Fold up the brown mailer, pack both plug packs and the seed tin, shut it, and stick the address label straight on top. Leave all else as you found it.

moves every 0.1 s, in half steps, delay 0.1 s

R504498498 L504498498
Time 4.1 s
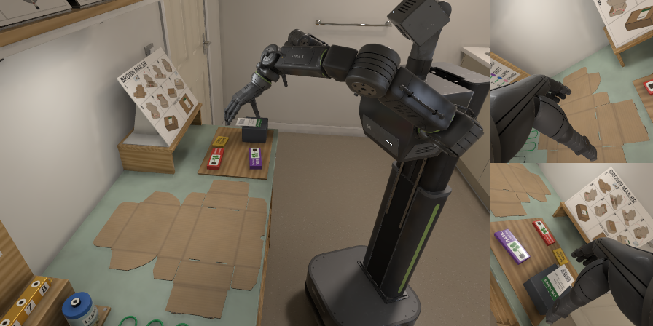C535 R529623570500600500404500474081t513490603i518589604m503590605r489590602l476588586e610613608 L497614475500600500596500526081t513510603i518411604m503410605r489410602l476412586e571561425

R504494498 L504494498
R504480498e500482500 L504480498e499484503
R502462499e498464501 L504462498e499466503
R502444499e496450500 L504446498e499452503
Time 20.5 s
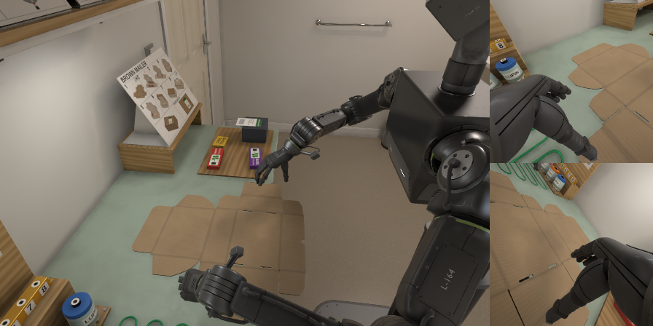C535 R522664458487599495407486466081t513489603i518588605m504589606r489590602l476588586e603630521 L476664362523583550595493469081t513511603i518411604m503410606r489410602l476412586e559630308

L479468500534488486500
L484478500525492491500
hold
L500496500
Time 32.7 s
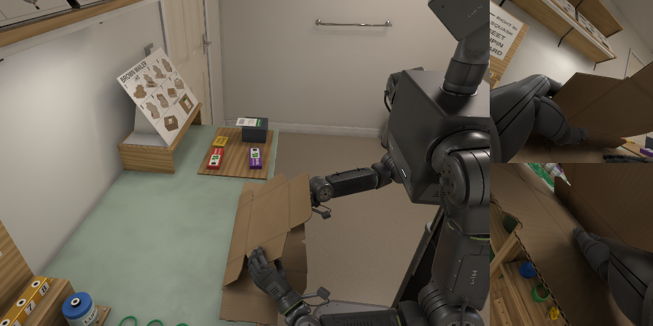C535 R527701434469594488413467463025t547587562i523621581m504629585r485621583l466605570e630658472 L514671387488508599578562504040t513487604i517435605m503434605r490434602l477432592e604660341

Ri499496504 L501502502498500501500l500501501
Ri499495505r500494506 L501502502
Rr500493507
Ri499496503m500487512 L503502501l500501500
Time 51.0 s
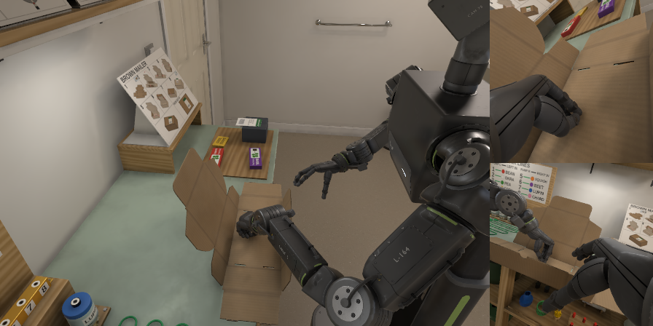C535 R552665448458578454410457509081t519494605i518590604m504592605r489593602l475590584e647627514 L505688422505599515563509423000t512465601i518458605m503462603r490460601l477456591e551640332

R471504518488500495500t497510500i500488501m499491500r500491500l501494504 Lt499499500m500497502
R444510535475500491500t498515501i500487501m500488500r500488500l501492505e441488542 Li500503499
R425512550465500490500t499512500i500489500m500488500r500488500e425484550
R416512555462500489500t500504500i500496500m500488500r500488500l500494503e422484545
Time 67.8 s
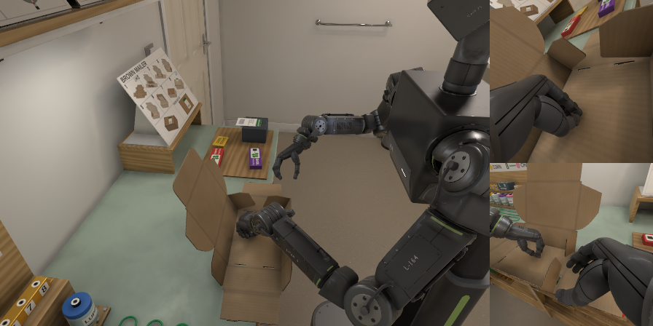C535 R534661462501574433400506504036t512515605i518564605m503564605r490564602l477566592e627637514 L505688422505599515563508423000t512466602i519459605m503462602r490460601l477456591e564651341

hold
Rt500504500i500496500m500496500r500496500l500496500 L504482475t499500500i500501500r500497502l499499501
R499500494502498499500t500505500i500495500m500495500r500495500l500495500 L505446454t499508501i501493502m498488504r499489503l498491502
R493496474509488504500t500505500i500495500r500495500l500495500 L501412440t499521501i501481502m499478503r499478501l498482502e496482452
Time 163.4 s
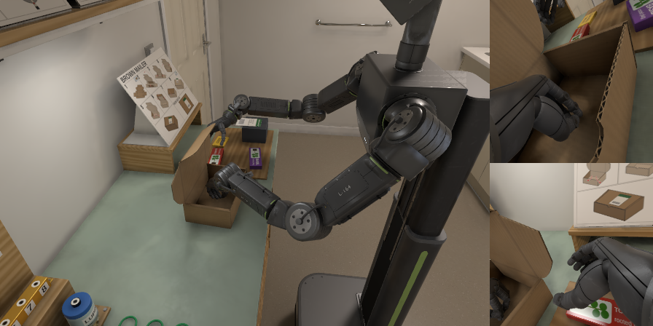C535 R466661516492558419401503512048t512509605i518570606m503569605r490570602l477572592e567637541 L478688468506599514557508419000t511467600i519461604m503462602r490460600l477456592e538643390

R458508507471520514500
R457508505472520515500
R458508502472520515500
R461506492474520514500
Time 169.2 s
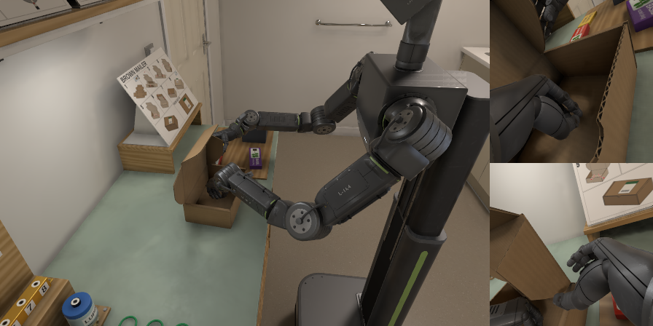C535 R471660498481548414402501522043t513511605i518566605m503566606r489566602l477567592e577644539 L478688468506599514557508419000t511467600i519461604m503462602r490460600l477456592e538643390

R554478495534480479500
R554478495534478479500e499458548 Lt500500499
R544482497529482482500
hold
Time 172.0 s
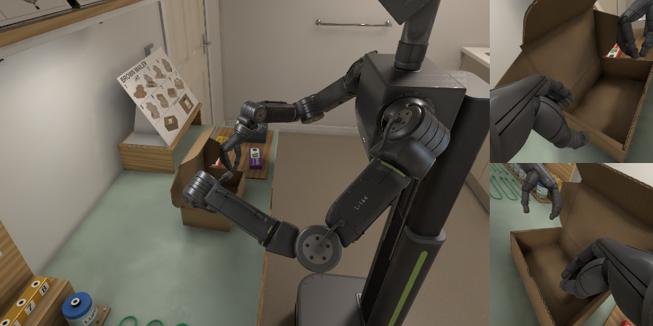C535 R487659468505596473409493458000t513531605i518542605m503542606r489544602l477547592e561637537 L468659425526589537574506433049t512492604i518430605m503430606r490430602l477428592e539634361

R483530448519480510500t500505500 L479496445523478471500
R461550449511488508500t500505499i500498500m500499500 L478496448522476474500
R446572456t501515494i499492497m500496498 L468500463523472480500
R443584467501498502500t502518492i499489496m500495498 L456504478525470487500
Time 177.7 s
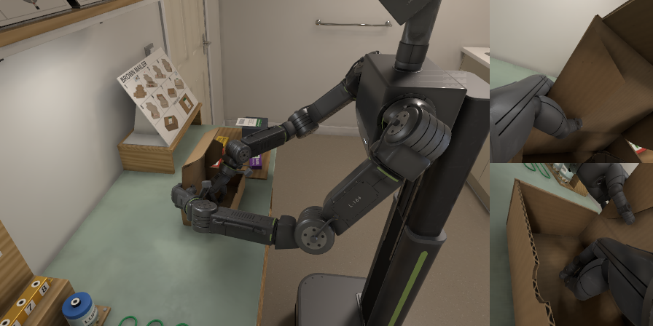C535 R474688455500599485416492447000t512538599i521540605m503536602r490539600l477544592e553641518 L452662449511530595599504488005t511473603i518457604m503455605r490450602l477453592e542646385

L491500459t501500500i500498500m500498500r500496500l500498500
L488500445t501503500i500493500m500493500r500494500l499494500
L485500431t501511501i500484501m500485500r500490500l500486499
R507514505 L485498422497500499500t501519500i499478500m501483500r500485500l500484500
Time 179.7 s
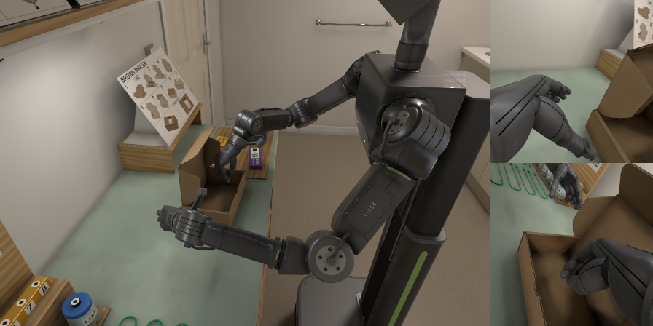C535 R484662458502599484415493447000t511543600i520541604m502543606r489542602l477544592e555636529 L454657412516564575598500480081t513510603i518411604m503411606r489410602l477412586e543637359

hold
hold
R527484533i500499500 L512494500495510507500
R549470564t498487504i501505502m500504501r500505501l498505501 L522490499487522514500e495488487
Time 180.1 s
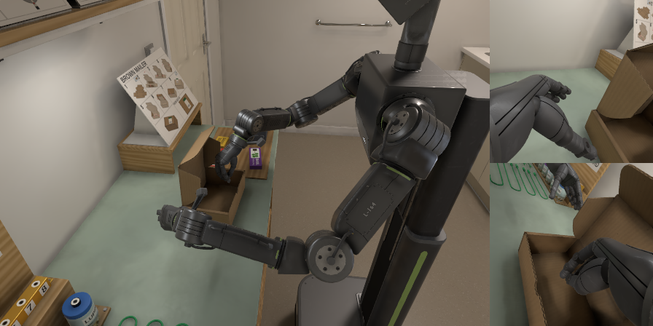C535 R485661460502599484415493447000t511542601i520541604m501542606r489542602l477544592e556636531 L455657413516565574598501478081t513510603i518411604m503411606r489410602l476412586e543637359

R557470596t498472505i502521504m500521502r499520502l497518502 L529486498483530519500
R548480613t498463504i502535502m500532501r498530501l498528500 L531484499481532519500
R537490621t500467500i499532499m500526499r500526500l501526498 L530486500483532519500
R530494622t501480498i497519497m502514498r502514499l501515497 L530486500483532519500
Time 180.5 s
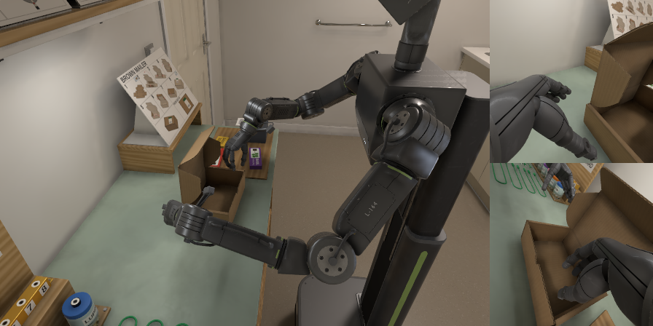C535 R493657478501599484415492447051t509507606i522571607m501570607r488569604l474570593e567633546 L460655412521575563591508460081t513510603i518411604m503411606r489410602l476412586e543634356

R529494623t502491499i497509498m502509498r502510498l502510497 L529488498483532519500
R529496621502502499500i498503499 L531486499483532519500
R530502609506512499500 L531486499481532519500
R533510594510524497500t501501500i499500500 L531486499481532519500
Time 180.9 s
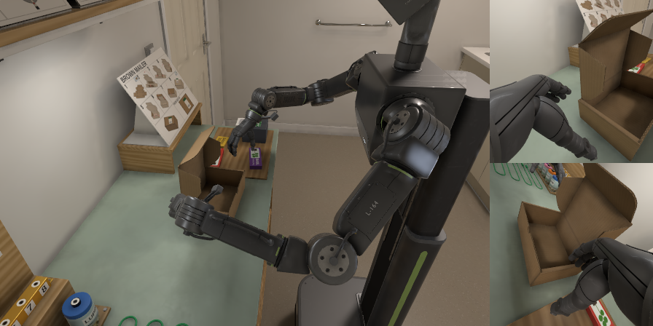C535 R498657499501599485414493449068t511498605i519579605m503579605r490579602l476580590e579625559 L465653412523583550581513442081t513510603i518411604m503411606r489410602l476412586e543632354

R533516582512532498500t501501500 L530488497481532519500e493478483
R533520578512536498500 L530488497483534519500e493470474
R533520578512538498500t501501500i499499500 L532488496483532519500e493464470
R535520577512538498500 L533486498483532519500e492464473
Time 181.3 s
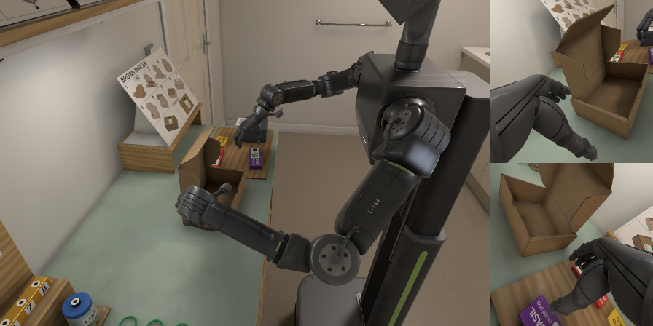C535 R503660512500600491406497465067t512499605i519579605m503579605r490579602l476580590e587620564 L469651411521590537568514428081t513510603i518411604m503411606r489410602l476412586e542629351

R535518577513536500500 L533488498483532519500e495470478
R532518571513534500500 L531488499483532519500e494470481
R522512549511524499500 L533488498482532517500e494470481
R512506526 L530488497482530517500e495472482
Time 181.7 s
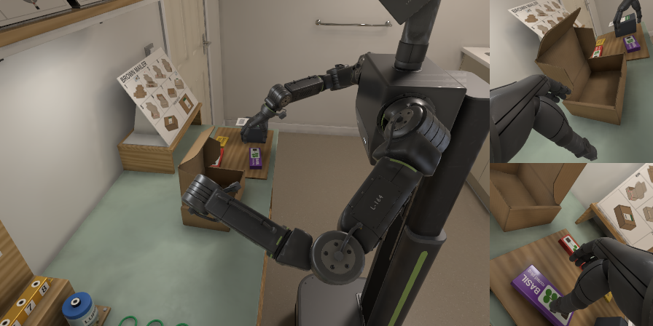C535 R508663526499600498401499486066t512500605i518579605m503579605r490579602l476580590e596614568 L474650410516596523551512415081t513510603i518411604m503411606r489410602l476412586e542624346

L521492497488522511500
hold
hold
hold
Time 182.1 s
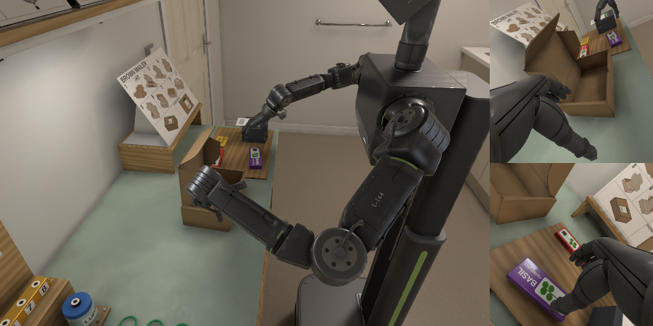C535 R509664528500600500401500489066t512500605i518579605m503579605r490579602l476580590e597613569 L477648410513598515539509409081t513510603i518411604m503411606r489410602l476412586e541620343

hold
hold
R501500497
L502500499
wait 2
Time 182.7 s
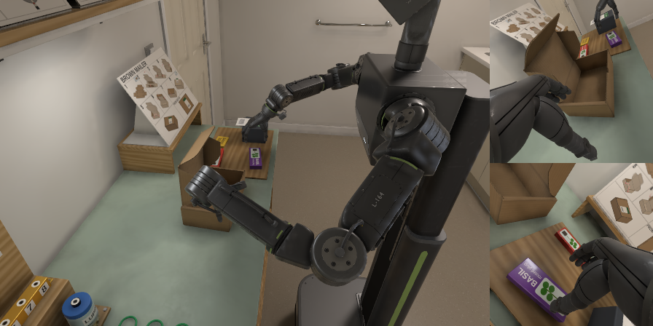C535 R509664527500600500401500489066t512500605i518579605m503579605r490579602l476580590e597613568 L477649410513598515539509409081t513510603i518411604m503411606r489410602l476412586e541620343

hold
R504538498
R504576498
R504596498500502500500
R502590499 L502498499
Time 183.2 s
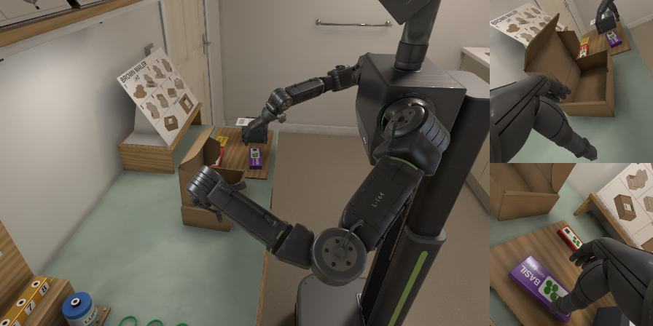C535 R509672527500600500401500489066t512500605i518579605m503579605r490579602l476580590e597619566 L477649410513598515539509409081t513510603i518411604m503411606r489410602l476412586e541620343

R503572501
R504552500
R504530498
hold
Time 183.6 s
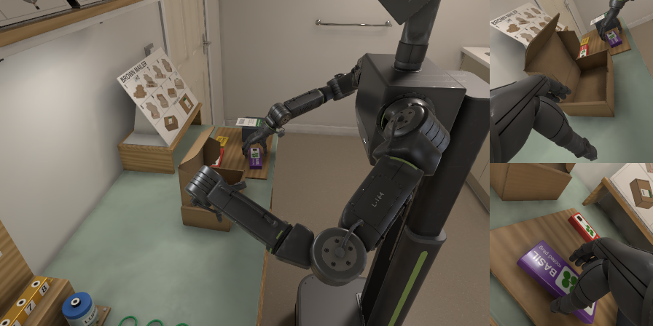C535 R509684527500600500401500490066t512500605i518579605m503579605r490579602l476580590e598624563 L477648410513598515539509409081t513510603i518411604m503411606r489410602l476412586e541620343

hold
hold
Rt500502500i500496500m500497500r500497500l500499500
Rt500504500i500494500m500495500r500495500l500497501
Ri500494500m500495500r500495500l500497501
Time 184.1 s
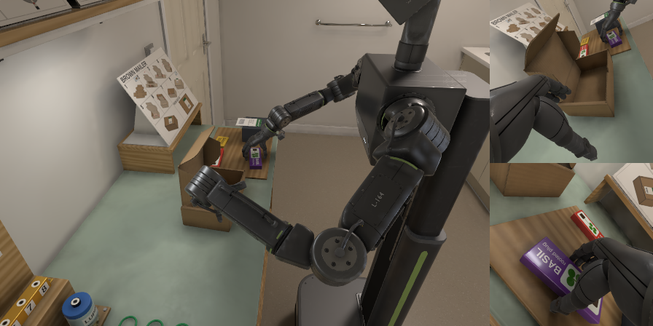C535 R509685527500600500401500490063t512501605i518576605m503578605r490578602l476579590e598624563 L477648410513598515539509409081t513510603i518411604m503411606r489410602l476412586e541620343

Rt500504500i500494500m500495500r500495500l500492502
Rt500504500i500494500m500495500r500495500l500491501
Rt500504500i500494500m500495500r500495500
Rt500504500i500495500m500495500r500495500l500495500
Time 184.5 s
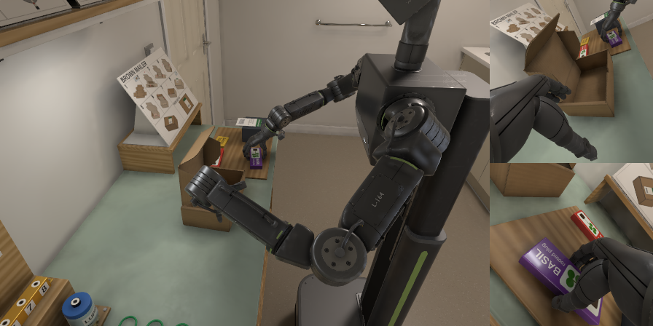C535 R509685527500600500401500490052t512506605i518569605m503571605r490571602l477570592e598624563 L477648410513598515539509409081t513510603i518411604m503411606r489410602l476412586e541620343

Rt501500500i500499500m500495500r500495500l500495500
Rt500499500m500495500r500495500l500495500
Rm500495500r500495500l500495500
Rt500502500m500501500r500496500l500499500
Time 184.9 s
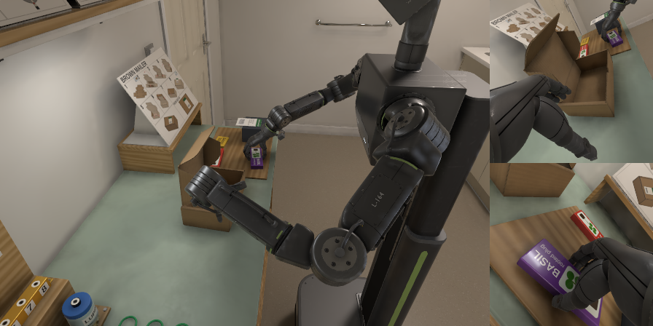C535 R509685527500600500401500490049t513506605i518568605m503566605r490566602l477565592e598624563 L477648410513598515539509409081t513510603i518411604m503411606r489410602l476412586e541620343

Rt501510500i500496500m500500499
Rt501517498i500492499m500498499
Rt501520498i500491499m500495499r500497500
R503498501t500518498i500491499
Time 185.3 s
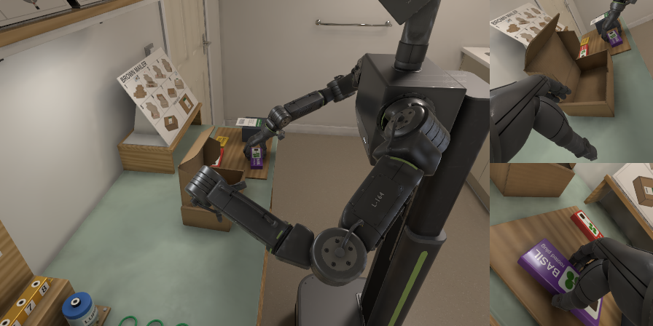C535 R509685527500600500401500490046t513508604i518567605m503566605r490564602l477563592e598624563 L477648410513598515539509409081t513510603i518411604m503411606r489410602l476412586e541620343

R503490501t500519497i500488498m500493499r500496499l500497500
R502478499
R502442499
R501408497i499489499
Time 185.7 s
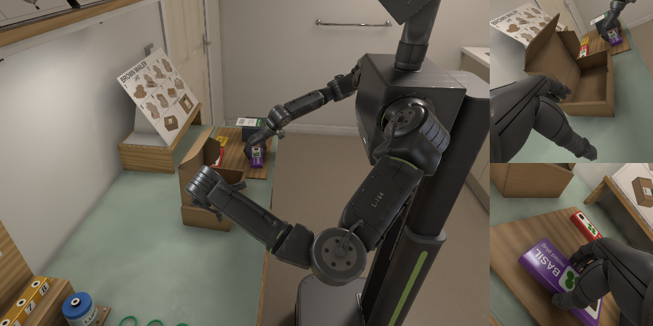C535 R509683527500600500401500490045t513508604i518566605m503565605r490563602l477561592e598622564 L477648410513598515539509409081t513510603i518411604m503411606r489410602l476412586e541620343

R496386489
R490388474500498500500
R476412443499494498500
R463442415499490498500e428540469
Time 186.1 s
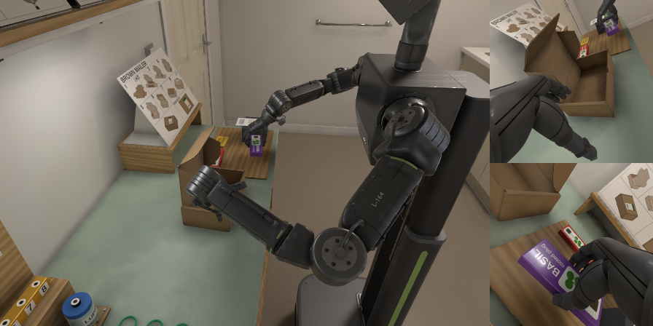C535 R508667525500600500401500490045t513508604i517566605m503564605r489563602l477561592e596617567 L478648410513598515539509409081t513510603i518411604m503411606r489410602l476412586e541620343

R456468394500486500500
R456482385500486500500
R460490381t499520497e405540443
R465496378e401516447
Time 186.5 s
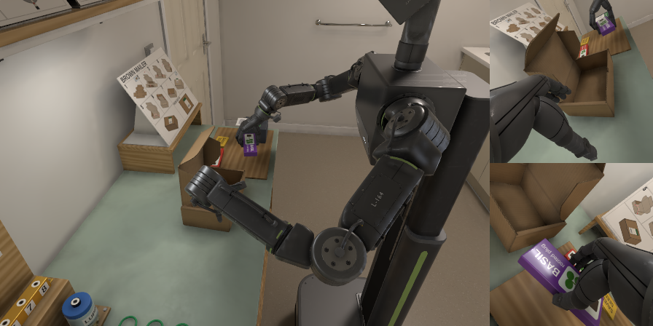C535 R500659506501600500402501482045t513508604i517566605m503564605r489563602l477561592e578627557 L477649410513598515539509409081t513510603i518411604m503411606r489410602l476412586e541620343

R470498378e398496451
R472500378e399486448
R475502379e399478444
R472502378e400472438
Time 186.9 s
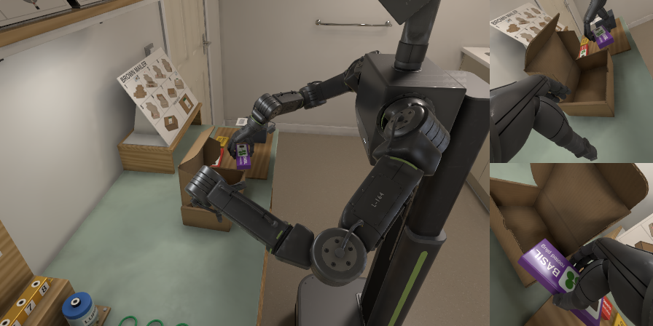C535 R494659485501600500402501482045t513508604i517566605m503565605r489563602l477561592e560626547 L477648410513598515539509409081t513510603i518411604m503411606r489410602l476412586e541620343

R465506382e401464431
R453510393e407458426
R432522417e426472422
R416538441e446490422
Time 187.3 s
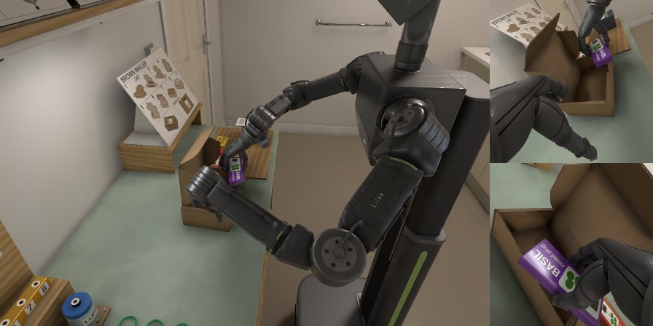C535 R488660466501600501402501481045t513508604i517566605m503565605r489563602l477561592e547621538 L477649410513598515539509409081t513510603i518411604m503411606r489410602l476412586e541620343

R426566465e471514434
R447590481t499519498i500489498e495536446
R472598495e512548459
R489592501e516544471
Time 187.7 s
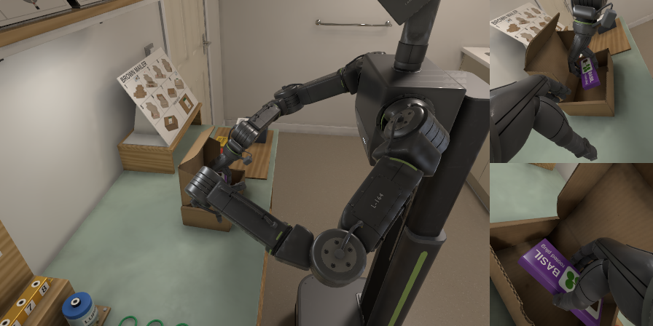C535 R475671458501600501402501481045t513508604i517566605m503565605r489563602l477561592e540622525 L477649409513598515539509409081t513510603i518411604m503411606r489410602l476412586e541620343

R499574503
R502554504
R504530503
hold
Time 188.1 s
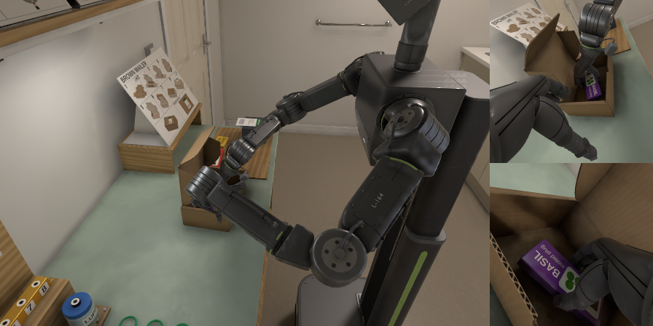C535 R473685457501600500402501481045t512507604i517565605m503564605r489563602l477561592e543628521 L477648410513598515539509409081t513510603i518411604m503411606r489410602l476412586e541620343

hold
R502500504
hold
Rt500515498i500493499m501496499r500498500
Rt500505500i500498500m500499500r500499500
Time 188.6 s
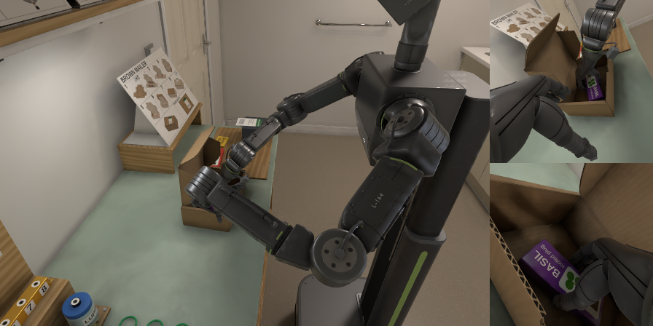C535 R473686458500600500402500481045t512507604i517565605m503564605r489563602l477561592e543629521 L477649410513598515539509409081t513510603i518411604m503411606r489410602l476412586e541620343

Rt500499500i500501500m500501500r500501500l500501500
Rt500499500i500501500m500501500r500501500l500502500
Rt500499500i500502500m500502500r500502500l500503500
Rt500498500i500502500m500503500r500503500l500503500
Rt500495500i500507500m500507500r500507500l500507500
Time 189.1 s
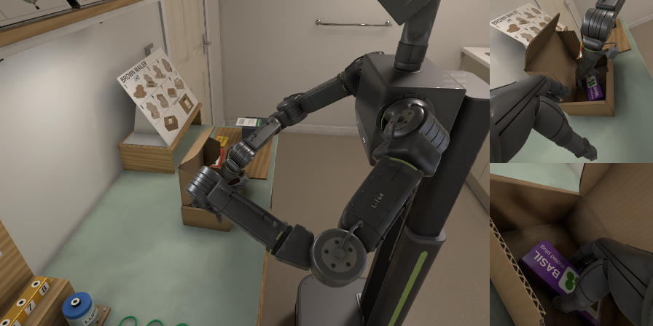C535 R473686458500600500402500481050t512505604i518567605m503566605r489565602l477563592e543629521 L477649410513598515539509409081t513510603i518411604m503411606r489410602l476412586e541620343

Rt500492500i500511500m500512500r500513500l501513499
Rt501496500l501512499
Rr500507500
hold
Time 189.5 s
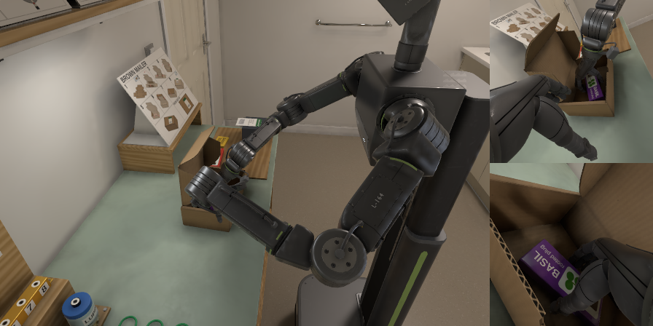C535 R473686458500600500402500481066t512498604i518577605m503577605r489577602l477575591e543629521 L477649410513598515539509409081t513510603i518411604m503411606r489410602l476412586e541620343

Rt500501500l499503499
R503492501
R503458501
R505420502
R513396502
